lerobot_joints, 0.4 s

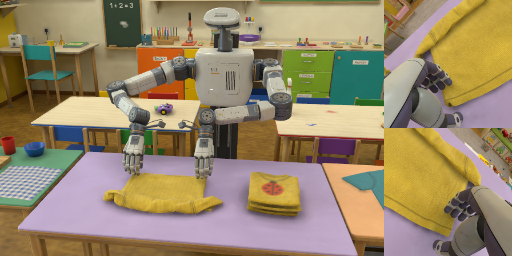R joints 57 61 -67 102 46 -57 47, 600 -319 31, 4 0 -100, 100 0 4, 50, tips 15 15 125, 21 79 125, 4 79 125, -12 79 121, -27 82 109. L joints 76 9 -92 85 38 -78 83, 600 -62 32, 3 0 -100, -100 0 -3, 50, tips 15 -15 124, 21 -79 126, 4 -80 126, -12 -80 122, -28 -82 109. Torso joints 578. Camera 1933 89 752, -92 -13 -37, -13 99 -1
{"right_j1.pos": 56.7, "right_j2.pos": 61.4, "right_j3.pos": -67.0, "right_j4.pos": 101.7, "right_j5.pos": 46.4, "right_j6.pos": -56.6, "right_j7.pos": 46.6, "right_grip.pos": 52, "right_thumb_x.pos": 15.1, "right_thumb_y.pos": 14.8, "right_thumb_z.pos": 124.7, "right_index_x.pos": 20.7, "right_index_y.pos": 79.4, "right_index_z.pos": 125.2, "right_middle_x.pos": 4.0, "right_middle_y.pos": 79.3, "right_middle_z.pos": 125.3, "right_ring_x.pos": -12.5, "right_ring_y.pos": 79.2, "right_ring_z.pos": 121.2, "right_little_x.pos": -27.4, "right_little_y.pos": 81.9, "right_little_z.pos": 109.3, "left_j1.pos": 76.4, "left_j2.pos": 8.9, "left_j3.pos": -92.1, "left_j4.pos": 85.2, "left_j5.pos": 38.2, "left_j6.pos": -77.9, "left_j7.pos": 83.4, "left_grip.pos": 52, "left_thumb_x.pos": 15.1, "left_thumb_y.pos": -14.6, "left_thumb_z.pos": 124.2, "left_index_x.pos": 20.7, "left_index_y.pos": -79.0, "left_index_z.pos": 125.5, "left_middle_x.pos": 3.5, "left_middle_y.pos": -79.7, "left_middle_z.pos": 125.5, "left_ring_x.pos": -12.4, "left_ring_y.pos": -79.7, "left_ring_z.pos": 121.7, "left_little_x.pos": -27.8, "left_little_y.pos": -82.0, "left_little_z.pos": 108.9, "t1.pos": 577.8}

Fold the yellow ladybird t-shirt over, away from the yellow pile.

{"right_j1.pos": 55.1, "right_j2.pos": 60.7, "right_j3.pos": -67.4, "right_j4.pos": 100.6, "right_j5.pos": 44.6, "right_j6.pos": -54.9, "right_j7.pos": 47.4, "right_grip.pos": 52, "right_thumb_x.pos": 15.2, "right_thumb_y.pos": 14.8, "right_thumb_z.pos": 124.7, "right_index_x.pos": 20.7, "right_index_y.pos": 79.1, "right_index_z.pos": 125.2, "right_middle_x.pos": 4.0, "right_middle_y.pos": 78.9, "right_middle_z.pos": 125.2, "right_ring_x.pos": -12.4, "right_ring_y.pos": 79.4, "right_ring_z.pos": 121.2, "right_little_x.pos": -27.3, "right_little_y.pos": 81.5, "right_little_z.pos": 109.3, "left_j1.pos": 74.8, "left_j2.pos": 8.6, "left_j3.pos": -92.9, "left_j4.pos": 84.0, "left_j5.pos": 36.6, "left_j6.pos": -76.6, "left_j7.pos": 83.8, "left_grip.pos": 52, "left_thumb_x.pos": 15.2, "left_thumb_y.pos": -14.3, "left_thumb_z.pos": 124.3, "left_index_x.pos": 20.6, "left_index_y.pos": -79.1, "left_index_z.pos": 125.5, "left_middle_x.pos": 3.6, "left_middle_y.pos": -79.2, "left_middle_z.pos": 125.5, "left_ring_x.pos": -12.4, "left_ring_y.pos": -79.5, "left_ring_z.pos": 121.7, "left_little_x.pos": -27.8, "left_little_y.pos": -81.7, "left_little_z.pos": 108.9, "t1.pos": 577.7}
